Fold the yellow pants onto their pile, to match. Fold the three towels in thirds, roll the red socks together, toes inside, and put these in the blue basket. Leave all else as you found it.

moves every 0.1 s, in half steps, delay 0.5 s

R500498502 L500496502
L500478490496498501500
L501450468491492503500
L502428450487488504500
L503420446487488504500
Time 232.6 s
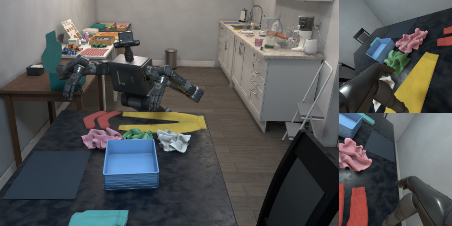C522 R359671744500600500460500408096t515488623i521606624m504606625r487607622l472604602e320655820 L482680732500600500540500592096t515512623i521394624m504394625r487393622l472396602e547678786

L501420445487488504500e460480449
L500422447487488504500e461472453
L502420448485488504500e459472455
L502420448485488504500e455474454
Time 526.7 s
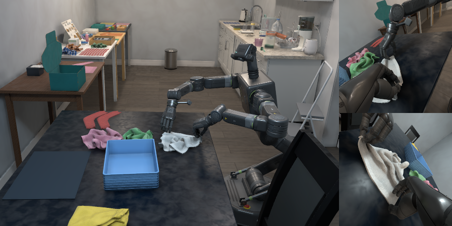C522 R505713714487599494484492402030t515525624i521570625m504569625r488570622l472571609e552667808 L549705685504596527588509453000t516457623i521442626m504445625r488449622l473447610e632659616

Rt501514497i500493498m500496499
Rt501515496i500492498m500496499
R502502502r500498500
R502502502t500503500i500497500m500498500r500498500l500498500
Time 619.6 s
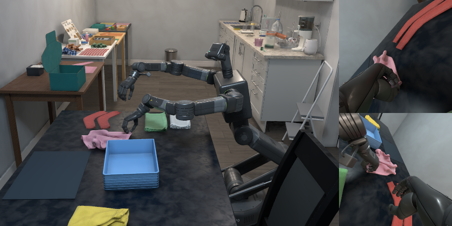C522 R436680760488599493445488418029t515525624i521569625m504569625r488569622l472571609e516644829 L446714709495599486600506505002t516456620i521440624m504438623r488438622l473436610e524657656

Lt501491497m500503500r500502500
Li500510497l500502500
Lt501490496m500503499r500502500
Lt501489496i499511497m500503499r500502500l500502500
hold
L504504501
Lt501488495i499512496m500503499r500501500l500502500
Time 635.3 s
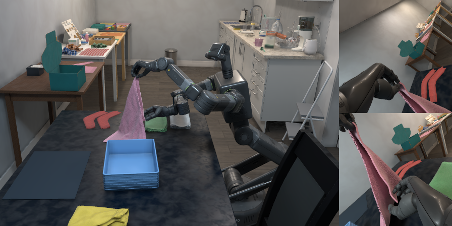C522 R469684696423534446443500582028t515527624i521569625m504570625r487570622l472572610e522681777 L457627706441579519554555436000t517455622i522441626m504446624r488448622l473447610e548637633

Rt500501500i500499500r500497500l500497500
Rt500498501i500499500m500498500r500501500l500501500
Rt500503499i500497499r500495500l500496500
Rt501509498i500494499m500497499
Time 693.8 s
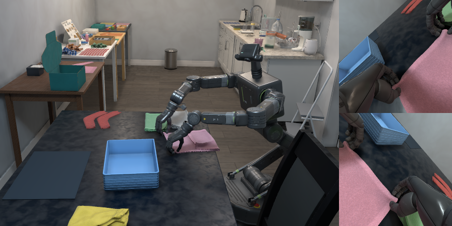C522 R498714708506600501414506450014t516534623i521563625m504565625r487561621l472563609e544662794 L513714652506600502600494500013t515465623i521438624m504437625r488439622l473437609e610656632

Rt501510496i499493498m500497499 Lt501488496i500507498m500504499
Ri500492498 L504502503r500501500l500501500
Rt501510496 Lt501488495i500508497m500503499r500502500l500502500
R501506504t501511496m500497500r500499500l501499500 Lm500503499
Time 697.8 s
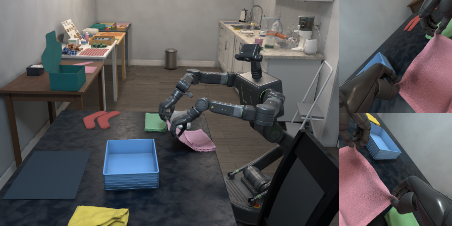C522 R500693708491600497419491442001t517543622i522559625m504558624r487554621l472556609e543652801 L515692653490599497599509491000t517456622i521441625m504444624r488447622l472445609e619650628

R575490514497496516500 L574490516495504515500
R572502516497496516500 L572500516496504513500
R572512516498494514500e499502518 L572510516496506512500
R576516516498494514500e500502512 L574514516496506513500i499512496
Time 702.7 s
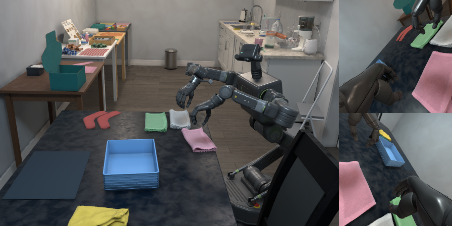C522 R528675718486599496430488429026t515526625i521567625m504568625r487568621l472570609e544644816 L544675658487599496596512474028t515474624i521432625m504432625r488431622l472430609e642648621

B501463515
B501455518
B501447522
B501441524
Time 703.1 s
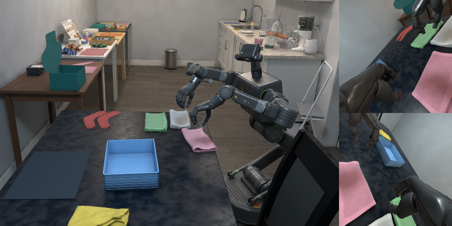C522 R528675718486599496431488429026t515526625i521567625m504568625r487568621l472570609e544644817 L544675658487599497596512475028t515474624i521432625m504432625r488431622l472430609e642648622

B502435526
B502432528
B503429529
B503428529
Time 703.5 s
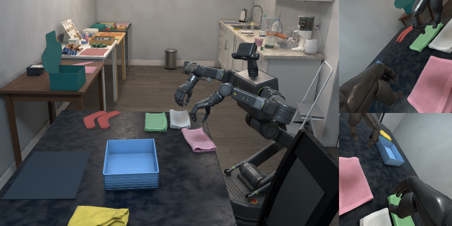C522 R525674727486599495434487426026t515526625i521567625m504567625r487568621l472570609e538644826 L544674667487599496597512478028t515474624i521432625m504432625r488431622l472430609e643648635

L502498500 B502427530
B502429529
B502432528
B502435526
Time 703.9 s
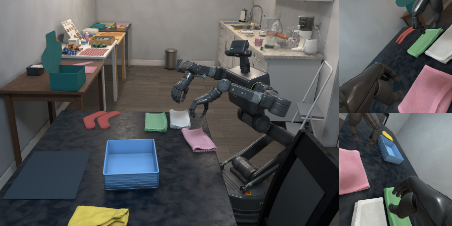C522 R520674742487599494439487422026t515526625i521567625m504567625r487568621l472570609e525644842 L543674684487599495598512486028t515474624i521432625m504432625r488431622l472430609e645648659

B501441524
B501447522
B501453519
B501462515
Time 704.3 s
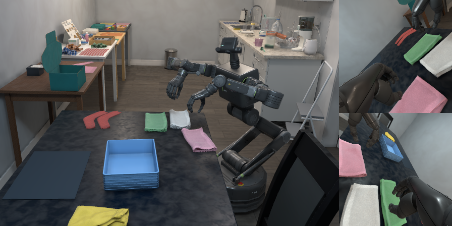C522 R513675759487599493446487417026t515526625i521567625m504567625r487568621l472570609e510644858 L541675703488599494599512494028t515474624i521432625m504432625r488431622l472430609e645648687

B501471512
B500480508
B500490504
B502495502
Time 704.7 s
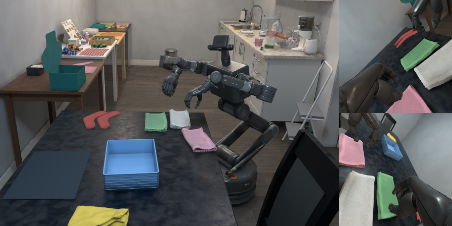C522 R506675773488599492452487413026t515526625i521567625m504568625r487568621l472570609e495644871 L538675719488599493599512501028t515474624i521432625m504432625r488431622l472430609e643648710

B506494503
B511487506
B518479510
B524471513
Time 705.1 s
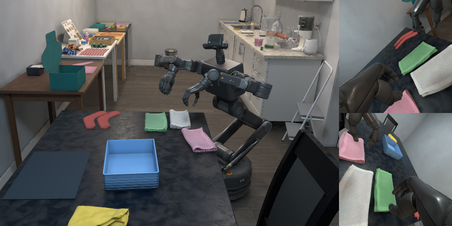C522 R501675780488599492455487411026t515526625i521567625m504567625r487568621l472570609e488644878 L535674727489599492599512505028t515474624i521432625m504432625r488431622l472430609e641648722

B530465515
B534460517
B538455520
B541452522
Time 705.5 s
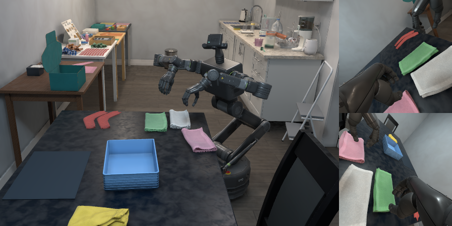C522 R500674779488599492457487411026t515526625i521567625m504567625r487568621l472570609e484644878 L534675727488599493599512506028t515474624i521432625m504432625r488431622l472430609e638648724

B544450523
B547447524
B548445525
B548445525
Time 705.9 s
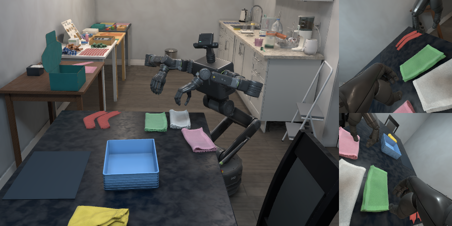C522 R485675780488599491460487409026t515526625i521567625m504567625r487568621l472570609e466644878 L521675729489599492599512510028t515474624i521432625m504432625r488431622l472430609e626648730

B548445525
B547447524
B544450523
B541453522
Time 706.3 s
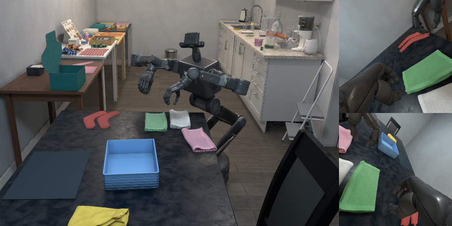C522 R464674779489599491466487407026t515526625i521567625m504567625r487568621l472570609e439644875 L504674731489599491598512517028t515474624i521432625m504432625r488431622l472430609e609648738

B537457520
B533462517
B528468514
B522474512
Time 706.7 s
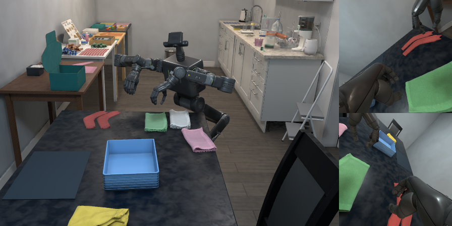C522 R441675776490599490473487405026t515526625i521567625m504567625r487568621l472570609e409644870 L484675731490599490596512524028t515474624i521432625m504432625r488431622l472430609e589648746

B516480509
B511487506
hold
hold
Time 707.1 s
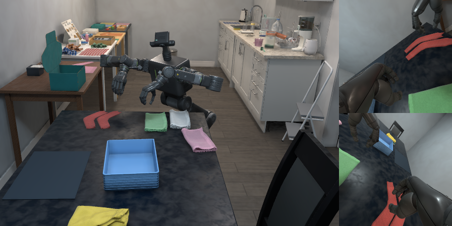C522 R423675773490599489479487403026t515526625i521567625m504568625r487568621l472570609e385644864 L468675730491599490595512529028t515474624i521432625m504432625r488431622l472430609e572648751

hold
hold
hold
hold
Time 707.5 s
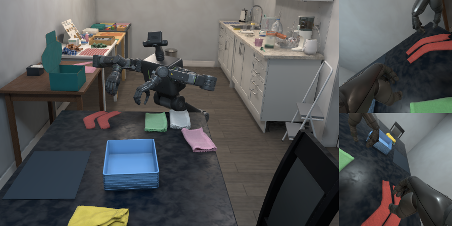C522 R414675771491599489481487403026t515526625i521567625m504567625r487568621l472570609e374643861 L461674729491599489594512532028t515474624i521432625m504432625r488431622l472430609e564648753

hold
hold
hold
R488510512500504498500 L465506504502500500500
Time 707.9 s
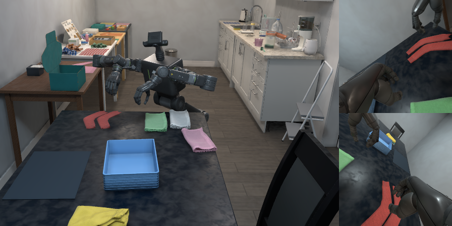C522 R415674770490599489481487403026t515526625i521567625m504568625r487568621l472570609e374644861 L462674729491599489594512532028t515474624i521432625m504432625r488431622l472430609e564648753

R476522522502508498500 L428516505t500499500r500501500
R467530527503510496500 L406524507504502499500i500501500m500501500
R467528527503510496500 L408522505504500499500
R471526528503510496500 L412522506504500499500
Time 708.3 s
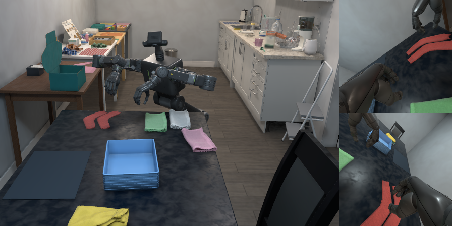C522 R414675770491599489481487403026t515526625i521567625m504568625r487568621l472570609e374644861 L461675729491599490594512532028t515474624i521432625m504432625r488431622l472430609e564648753

R473526528503510496500l500499500 L414522504502500500500t500499500l500501500e417496485
R471528528505510497500 L412522506504500501500t501500500e419498489
R469528527505512497500 L410522506504500501500t500501500e412496494
R470526525502512498500 L410520506504500501500t500501500e411504498
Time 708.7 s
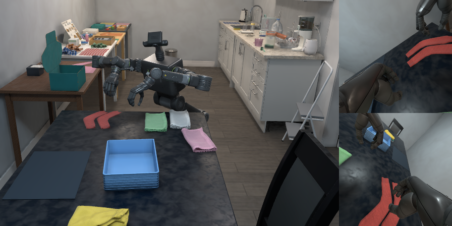C522 R410678773492599490477489403026t515526625i521567625m504568625r487568621l472570609e372646864 L450678729491599491594511532027t515474624i521432625m504432625r488432622l472430609e554647749

R472526526502510498500 L412522504502500500500t500499500e411508502
R474534522503510496500 L416532505500500498500t500499500i500501500m500501500e410514506
R475536516501510496500 L416540503e409514510
R479538515500510498500 L416542503499500496500
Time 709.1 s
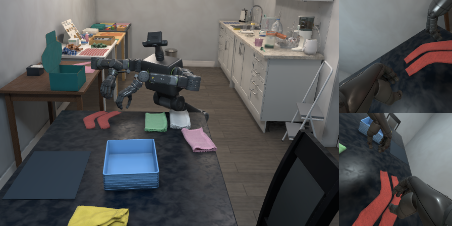C522 R405684779494600493470492405026t515526625i521567625m504567625r487568621l472570610e369650869 L432683730492600495594509532026t515473624i521433625m504433625r488432622l472430609e537646746

R479538515500510498500 L416544503499500496500t500499500r500501500l500501500
R479536515500510498500 L416542503499498496500t499500500
R479538515501510496500e495516517 L416544503499498496500
R480538513501510496500 L417544501
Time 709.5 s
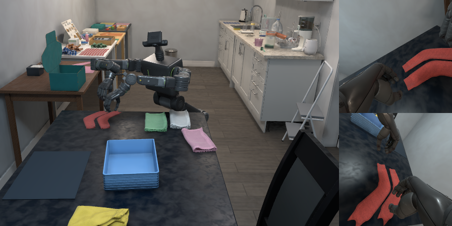C522 R399691783495600496463494407026t515526625i521567625m504568625r487568621l472569610e367653875 L414688731493600497594508532025t515473624i521433625m504433625r488432622l472430609e519647746

R482536511500508498500 L423542502498500498500
R489536508 L451538502
R495530503500502500500 L482530501
R502526500 L502526498
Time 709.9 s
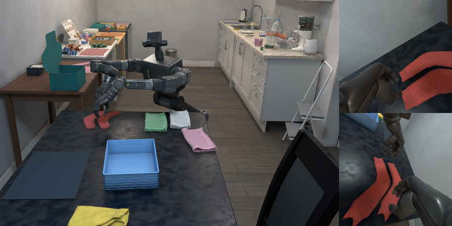C522 R394699786497600496456495410026t515526625i521567625m504567625r487568621l472569610e365657878 L397697731496600497595504532024t515472624i521434625m504434625r488433622l472431609e500651750

R504522501 L506524499
R504516501 L504516501500500500500
hold
R502498500
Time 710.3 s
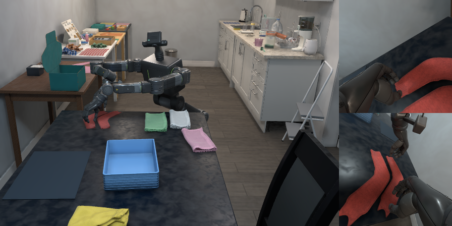C522 R390707788498600497451496413026t515526625i521567625m504568625r487568621l472569610e365661881 L382707731499600497595502532024t515473624i521434625m504434625r488433622l472431609e482657759

hold
hold
hold
hold
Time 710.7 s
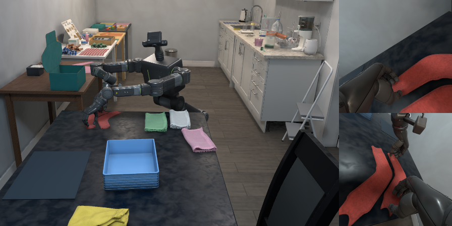C522 R390712788499600497451497413026t515526625i521567625m504567625r487568621l472569610e365663881 L382712730499600497594502533024t515473624i521434625m504434625r488433622l472431609e482660759

R502498500 L506498501
hold
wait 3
R502500500 L504500501
R502502500 L504502501
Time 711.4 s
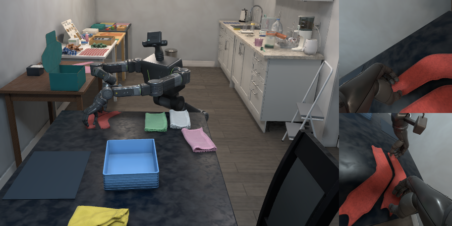C522 R390712788499600497451496413026t515526625i521567625m504567625r487568621l472569610e365664881 L382712731499600497595502533024t515473624i521434625m504434625r488433622l472431609e482660759

R502504500 L504504501
R502504500t500502500i500498500m500498500r500498500l500498500 L502504502t500498500i500502500m500502500r500502500l500502500
R502504498t501505499 L502504502t501494499m500501500r500505500l500505500
R502504498t500503500i500498500m500498500l500497500 L502504502t501488497i499506499m500503499r500505500l500505500
R500504498t500505499i500497499r500494500l500494500 L502502500t502481494i499509497m500505498r500505500l500505500
R500504498t501511497i500493498m500497499 L502502500t502482494i499510497m500505498
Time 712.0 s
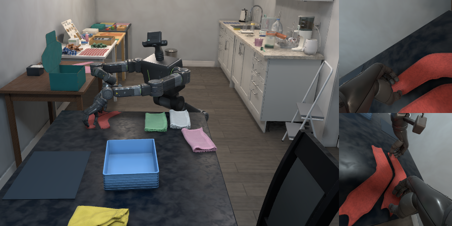C522 R390712788498600497451496413026t515526625i521567625m504568625r487568621l472569610e365664881 L383712731499600497595502533024t515473624i521434625m504434625r488433622l472431609e482660759

R500506498t502519494i500490497m500494498r500495500 L502502500m500504499r500502500
Rt502518494i500491498 L502504502i500505499m500503500r500502500l500502500
R500502500m500496499r500498500l500499500 L504504503
R500502498i499494499m500497500r500498500l500498500 Lt501493498i500506499m500502500r500502500l500502500
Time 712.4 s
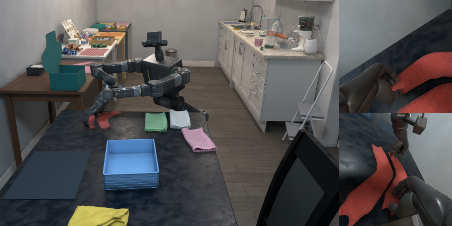C522 R390713788499600497451496413021t515530624i521566625m504566625r487566621l472567610e365664881 L382714731499600497594502533017t515467623i521436625m504435625r488437622l472435609e482661759

R500504498t501508497r500497500l500497500 Lt500492497i500507498m500503499r500502500l500502500
R498504498i499493498m500497500 L502506500r500502500l500502500
Rt501510497i500493498r500497500l500497500 Lt501491497i500508498m500503500r500502500l500502500
R498504498m500497499
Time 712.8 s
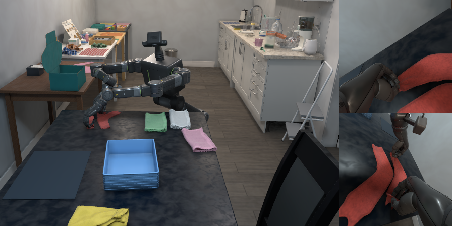C522 R390714787498600497451496413001t516544620i521558623m504560624r487560621l472562610e365665880 L382714730499600497594502533000t517455620i520442623m504440623r488440622l472438609e482661760

Rt501510496i500492497 L504504503i500508498r500502500l500502500
R498504498t501511495i500491497m500497499r500498500l501498500 Lt501493497i499508497m500502499r500502500l500502500
Lt501492497r500502500l500502500
Rt501511496
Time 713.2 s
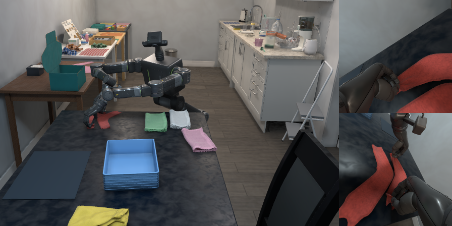C522 R390714787498600496451496413000t516544621i520558624m504558624r487558621l472559610e365665880 L382714730498600497594503533000t516454620i521442624m504443623r488443622l472441609e482662759

R502502502 Lm500502500r500501500
Ll501501500
Rt502511495i499491497r500499500 Li500509497r500501500
Rm500497499l500499500 Lt502492496
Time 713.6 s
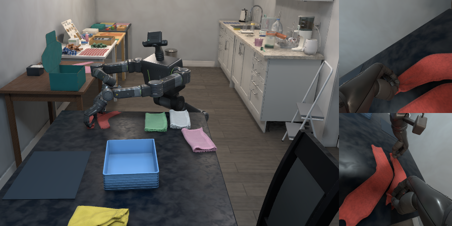C522 R390714786499600496451496413000t516544621i521557624m504556623r487555621l472557610e365665880 L382714730498600497594503533000t516452620i521444624m504445623r488445622l472443609e482662759

Rt502512495
Lm500502499l500501500
hold
R502500500 L504502501
R506488501i499490497 L508490501
R510474502502500500500 L510476502
R512462500r500499500 L512462500t502492497
R514458500l500499500 L516458503500500498500
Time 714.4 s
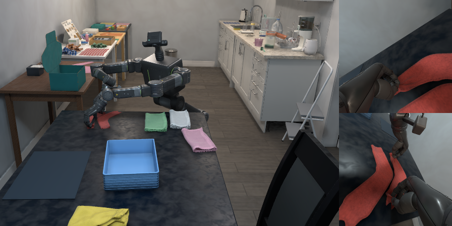C522 R390714786499600496451496413000t515545621i522557624m504555623r487553621l473555610e365665880 L382714730498600497594503533000t515452620i521444624m504446623r488447622l473446610e482662759

R518462501 L520462503
R524470502 L526470504t502492497i499509497r500501500
R528474503 L528474501
R524478500 L524478502t500507504i500502501m500501502r500505500l500505500
R514486500 Li500503500r500501500l500501500
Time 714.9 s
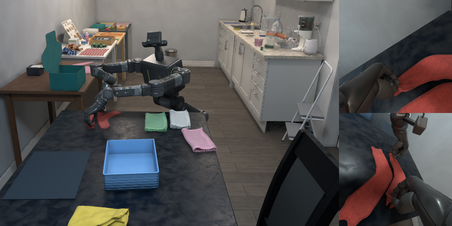C522 R391710786499600497451497413000t515545621i522556625m504555623r487553621l473555610e365663879 L383711730499600497594502533000t515451620i521445624m504446623r488447622l473446609e484660758

Lt500505503i500505500m500503501
Lt501501501i500504499m500501500
L502498502t501497499i500504499m500501499
L502498502500502502500t501499499i500501499m500498499r500498500l500498500
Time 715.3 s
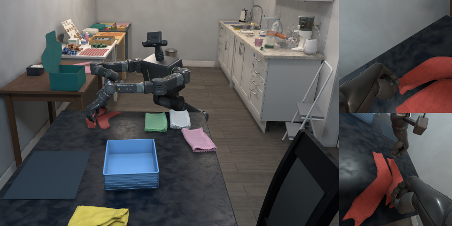C522 R395704786498600497451497413000t515545621i522556625m504555623r487552621l473554610e366661877 L388705731500600497595501533000t515451620i521444625m504446623r488448622l473446609e488656755

L500500502t501503500i500498500m500497500r500496500l500496500
L498504502500504502500t500510501i500493500m500493501r500492500l500492500
R502498500 L497504504502504502500t500507501i500496500m500496501r500494500l500494500
L497504504502504502500t500509501i500493500m500493500r500492500l500494500
